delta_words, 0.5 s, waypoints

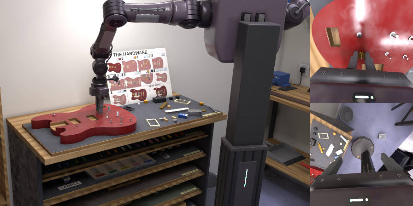R 508 275 1914, -1 100 0, 94 0 -33, 110. L -233 640 1731, 0 100 0, 51 0 -86, 19. Base. Camera 714, 2 32 95, 100 -5 0

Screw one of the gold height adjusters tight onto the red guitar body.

R right 0 L right 1 up 1 ccw 12 open 11 B500500500
